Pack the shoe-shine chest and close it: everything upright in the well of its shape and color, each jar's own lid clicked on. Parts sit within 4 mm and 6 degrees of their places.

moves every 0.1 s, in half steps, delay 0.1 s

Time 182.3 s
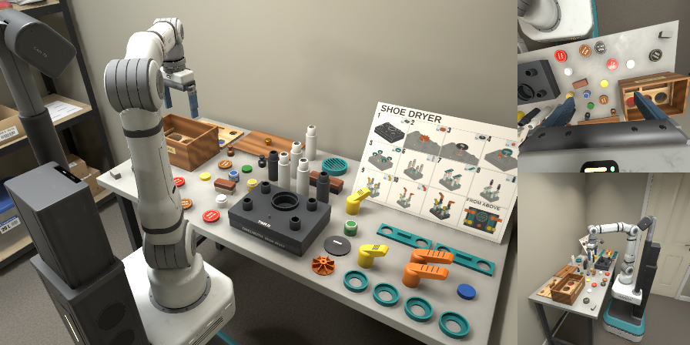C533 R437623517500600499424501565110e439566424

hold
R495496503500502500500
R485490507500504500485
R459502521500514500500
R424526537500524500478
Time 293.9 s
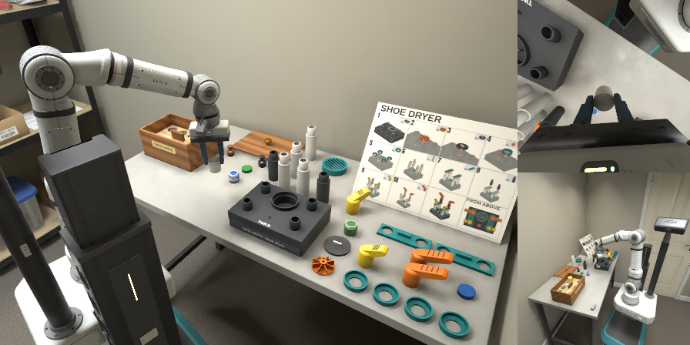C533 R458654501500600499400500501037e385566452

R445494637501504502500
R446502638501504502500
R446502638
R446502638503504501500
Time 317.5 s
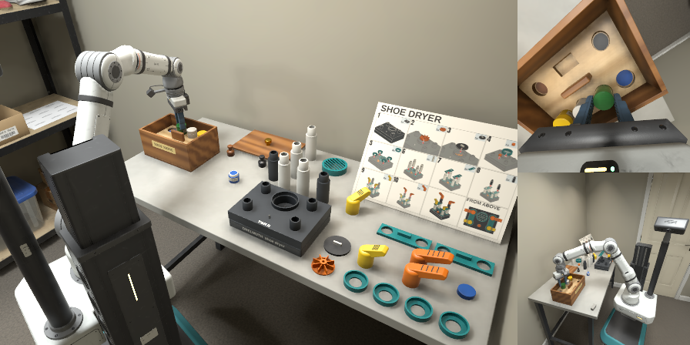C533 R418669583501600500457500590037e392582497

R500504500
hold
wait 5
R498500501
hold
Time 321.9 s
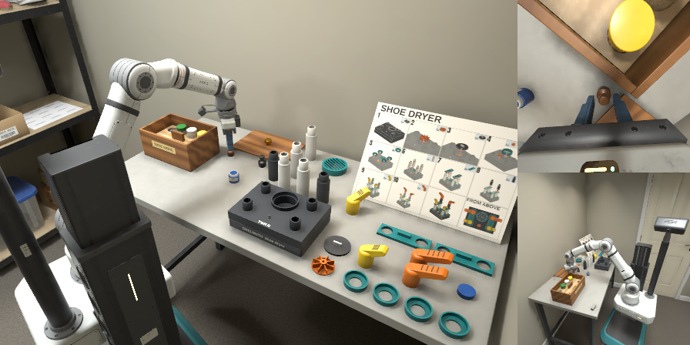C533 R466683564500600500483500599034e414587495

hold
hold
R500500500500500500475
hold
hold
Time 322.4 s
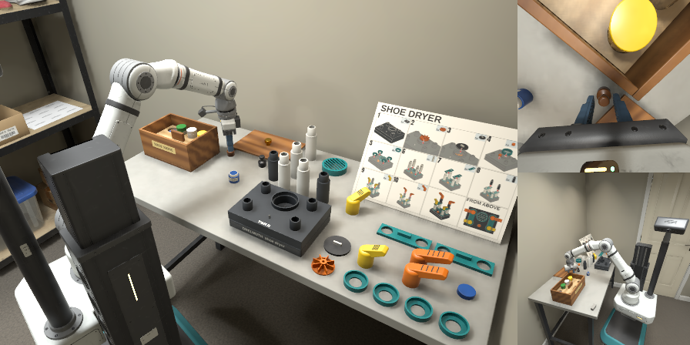C533 R466683564500600500483500599026e414587495

hold
hold
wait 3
R500492500
R500480500
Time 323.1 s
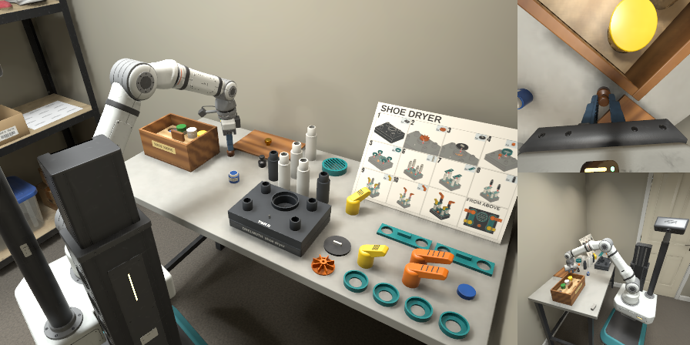C533 R466683564500600500483500599019e414587495

R500450500
R500420500
R495390499
R485378495
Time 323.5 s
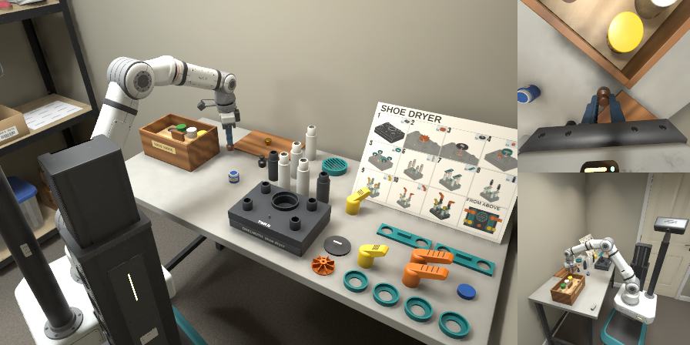C533 R466672564500600500483500599019e411584492

R457380484
R426396470
R392428458
R372460452500498500500
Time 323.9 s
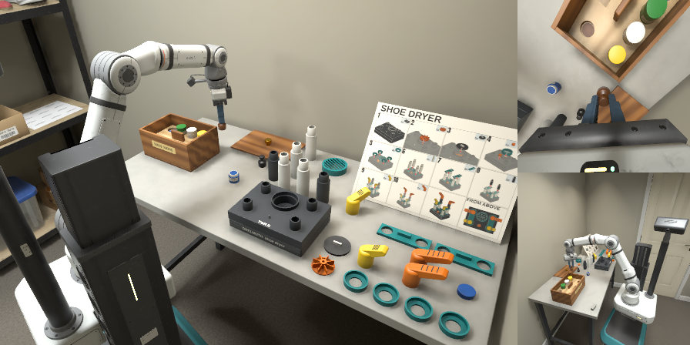C533 R455649560501600500483500599019e401576482

R372498452
R387522457499498503500
R422534472
R456528485
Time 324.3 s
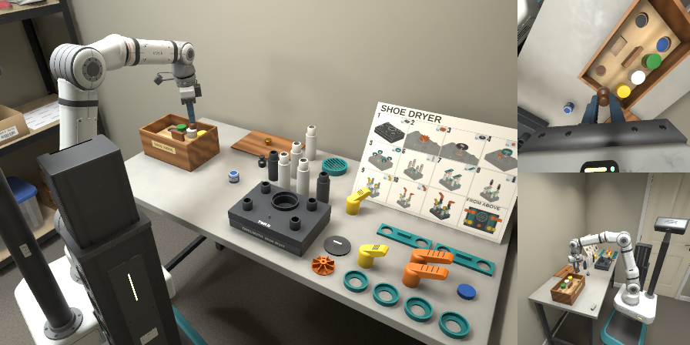C533 R432649551500600500482500598019e389569470

R482516494
hold
hold
hold
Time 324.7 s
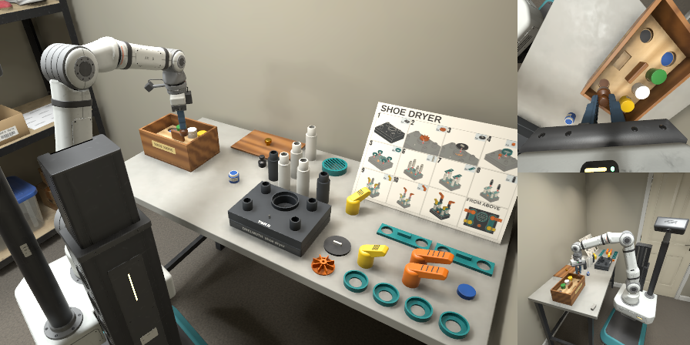C533 R428652550500600500482500598019e388569469

R501520502
R501540502
R501560502
R501562502
R500554500
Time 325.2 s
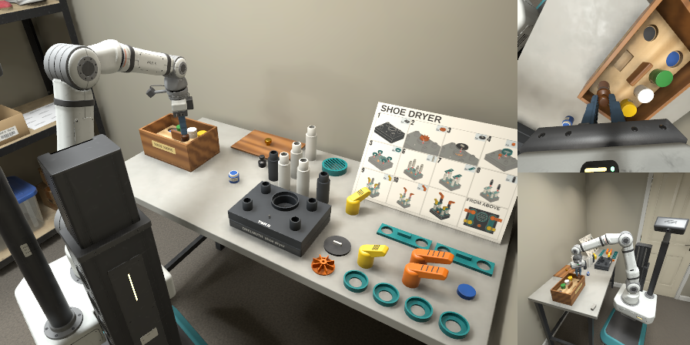C533 R428660550500600500482500598019e390570472

R500540500
R500528500
R500522500
R500514500
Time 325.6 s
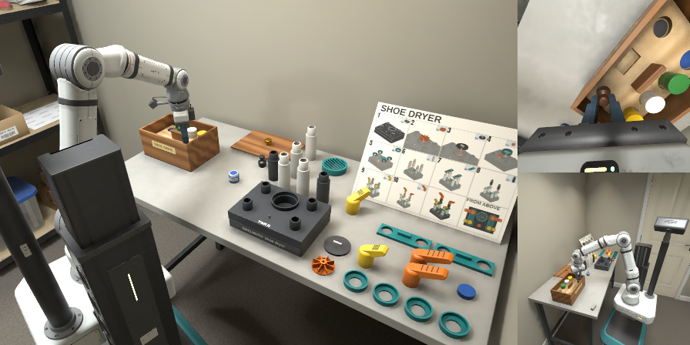C533 R428668550500600500482500598019e391571474

hold
hold
R500502500500500500510
R500502500500500500507
hold
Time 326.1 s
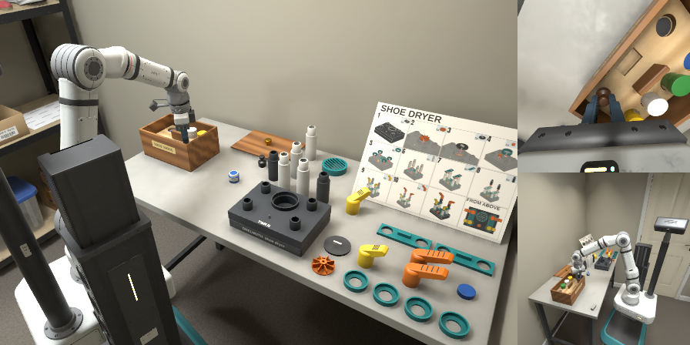C533 R428669550500600500482500598022e391571474

hold
hold
hold
R500486500
R500470500
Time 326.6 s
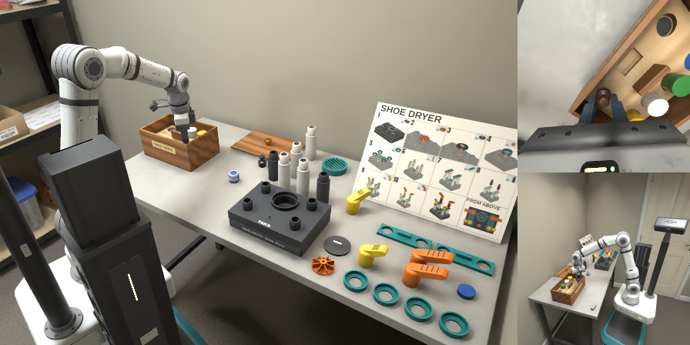C533 R428669550500600500482500598026e391571474

R500448500
R504438500
R527448498
R555472494500500500504
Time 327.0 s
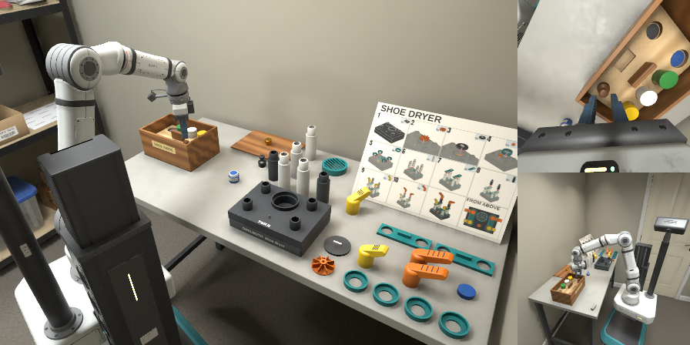C533 R430658550500600500482500598026e390570471

R597496490
R628508487499500498507
R649522484499502498500
R655534485
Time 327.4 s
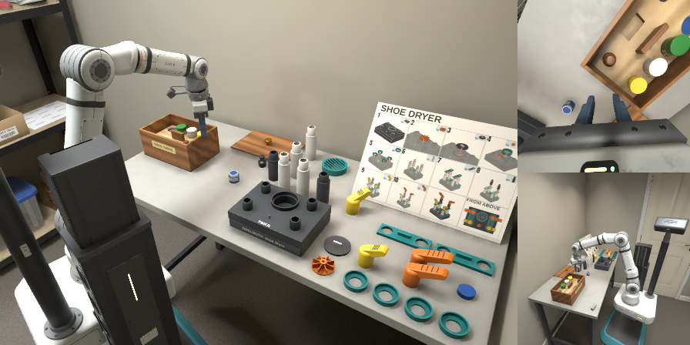C533 R453659548500600500483500598033e399573476

R657544484
R655550485
R644546487
R626540488
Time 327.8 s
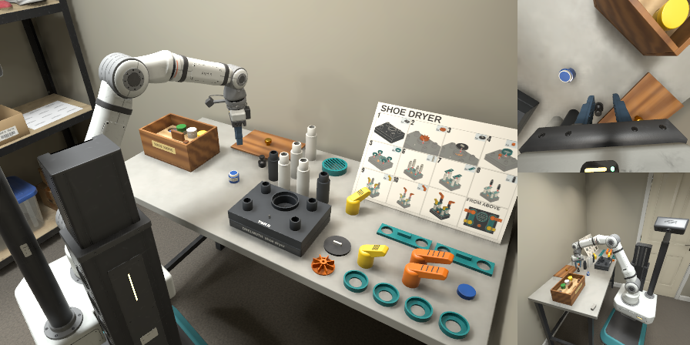C533 R483668544499600500483500599033e418583484

R588526491499502498500
R551514495
R519504500
hold
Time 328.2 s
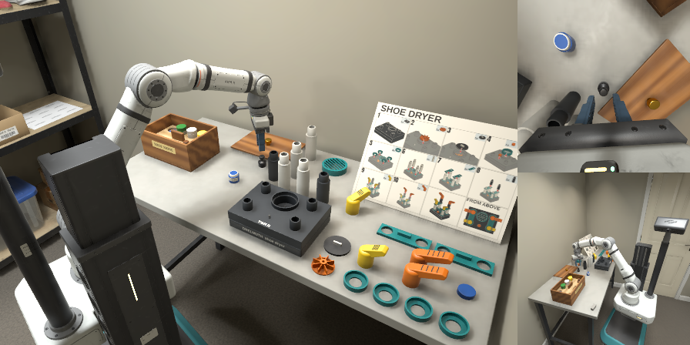C533 R496672543500600499484500599033e426589486

R500500500502500499500
hold
hold
R500526500
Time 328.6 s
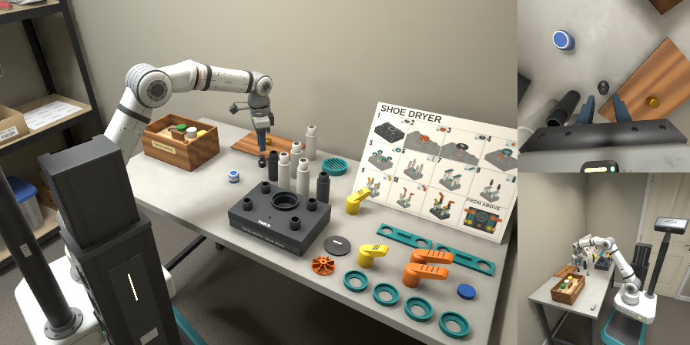C533 R496672543500600500484500599033e426589486

R500550500
R499556498
R500542500
R500526500
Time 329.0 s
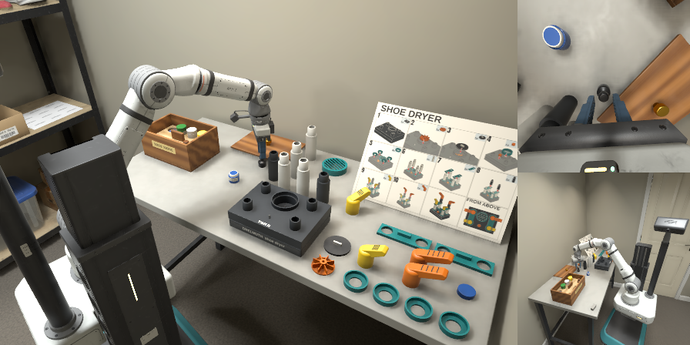C533 R496681543500600500484500599033e428590487

R500516500
hold
hold
R500500500500500500476
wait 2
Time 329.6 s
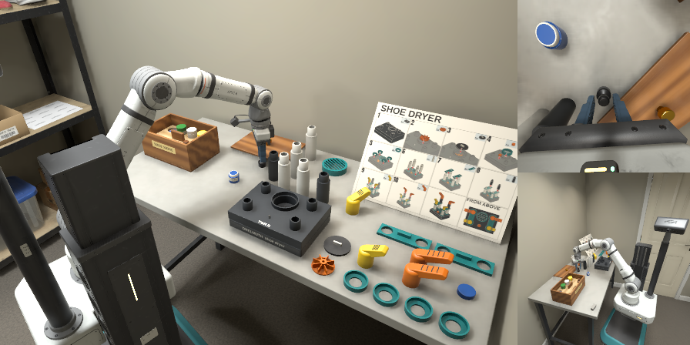C533 R496683543500600500484500599033e428591488

hold
hold
hold
hold
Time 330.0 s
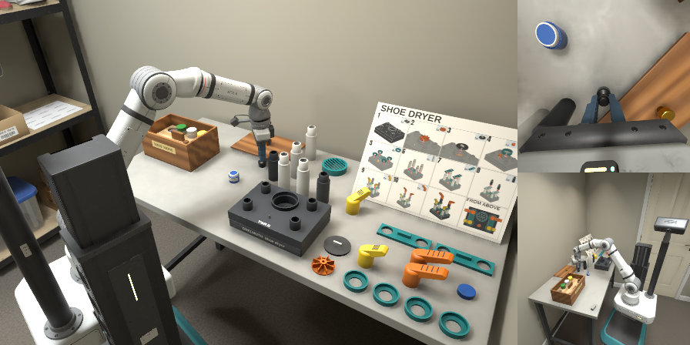C533 R496683543500600500484500599019e428591488

hold
R500490500
R498476501
R492442502
R480412505
R448386515
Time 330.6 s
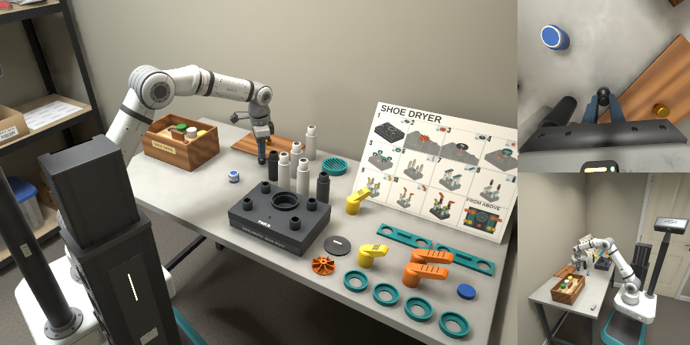C533 R495676543500600500484500599019e425588486

R412380525
R376394536
R356418541
R348454546499498503500
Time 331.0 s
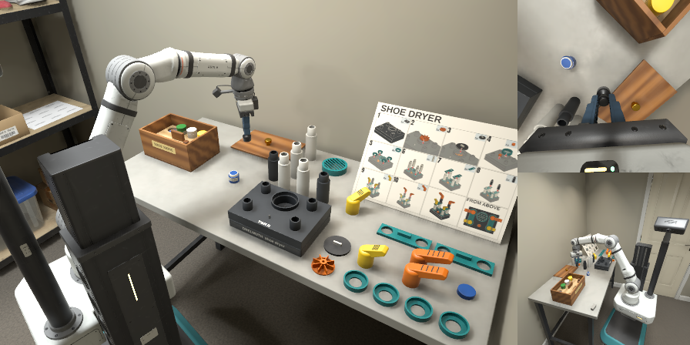C533 R476654549501600500484500599019e410578482

R348482546
R347502544
R347506544
R348506546
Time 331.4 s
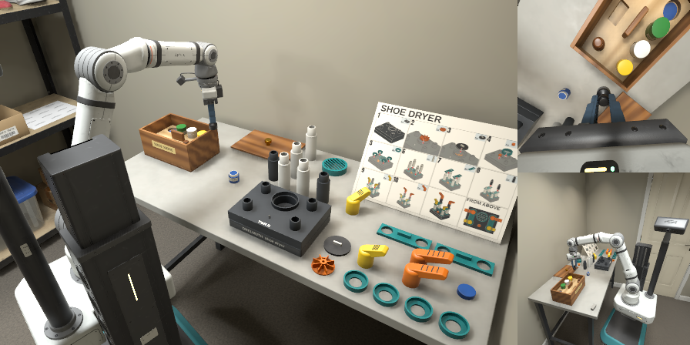C533 R446650558500600500483500599019e396573479

R348508546
R348510546501498502500
R349508545
R365506540
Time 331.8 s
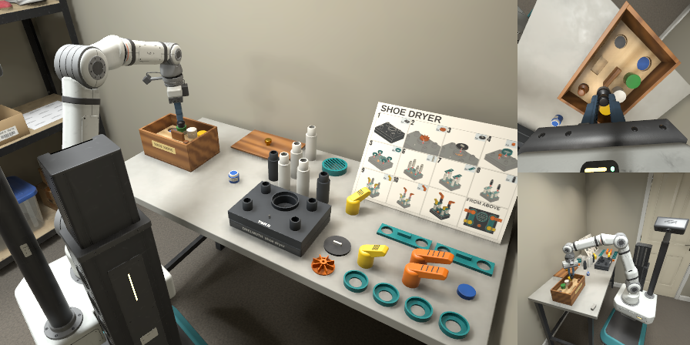C533 R416651567501600500482500598019e386572480

R387506534
R427506523
R465504512
R490500503
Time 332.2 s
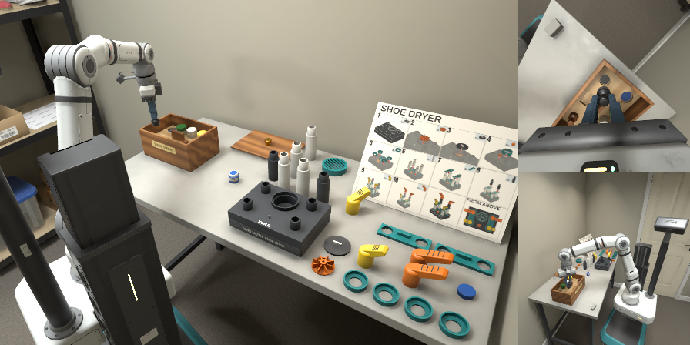C533 R396652572501600500482500598019e382573482

hold
hold
R500500500
hold
R500510500
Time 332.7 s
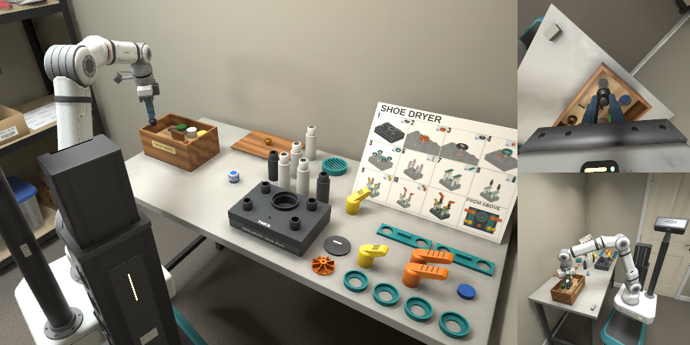C533 R395652573500600500482500598019e382573482

R500528500
R500548500
R500562500
R500560500
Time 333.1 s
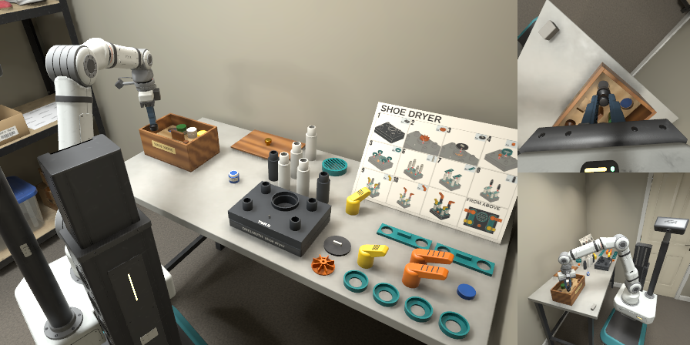C533 R395660573500600500482500598019e382574484

R500546500
R500530500
R500524500
R500518500
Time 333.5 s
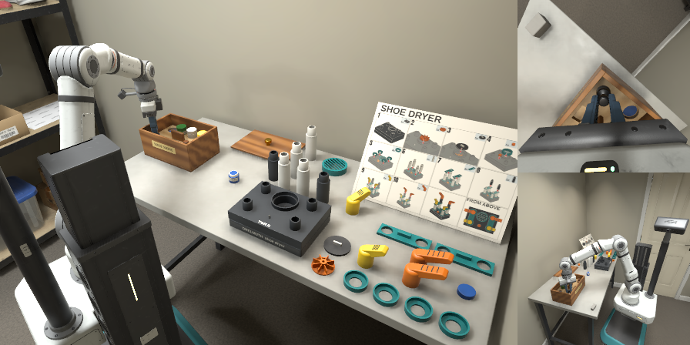C533 R395668573500600500482500598019e383575487

R500510500
hold
hold
R500500500500500500510
R500500500500500500507
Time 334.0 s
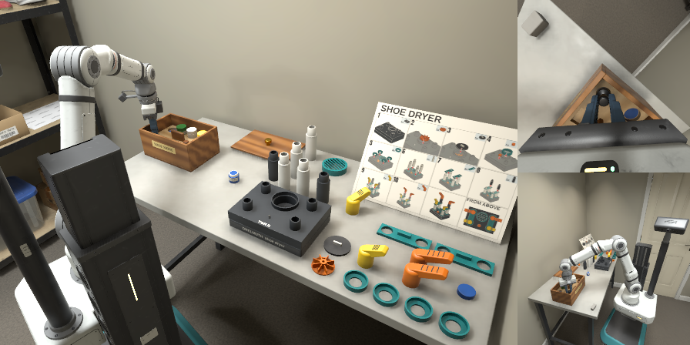C533 R395669572500600500482500598019e383575487

hold
hold
hold
hold
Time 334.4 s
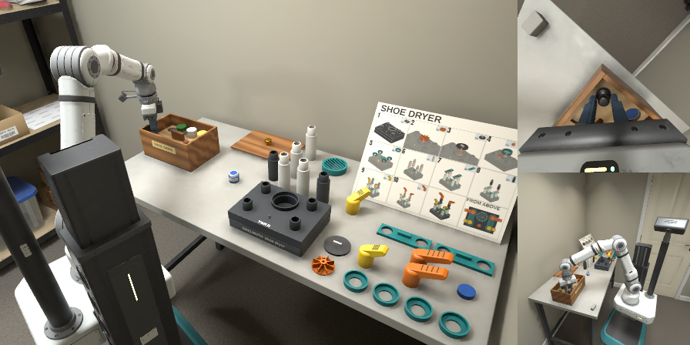C533 R395669572500600500482500598026e383575487

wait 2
R500488500
R500472500
R500446500
R497430495500498500505
R486432481500492500500
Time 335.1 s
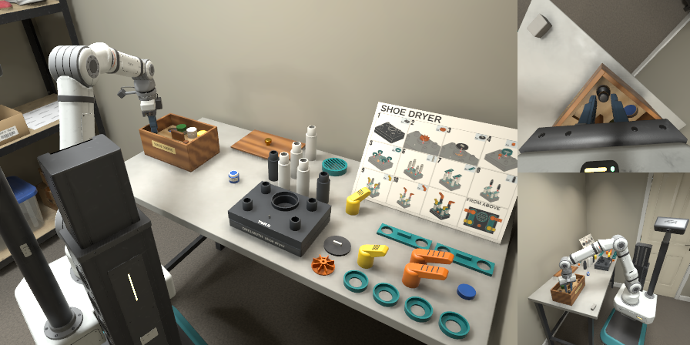C533 R395662573500600500482500598026e382573484

R469450460500484500519
R446490430500472500500
R425526403500462500519
R410562386497454499500
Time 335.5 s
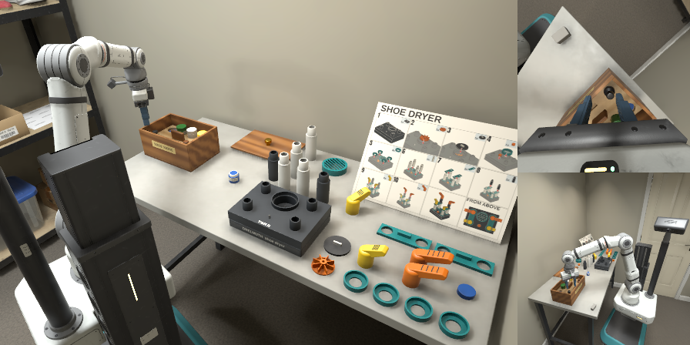C533 R388656563500600501469499595049e378569471

R406580384497452499500
R413588392498456501500
R426580405501462502500
R449556435500474500500
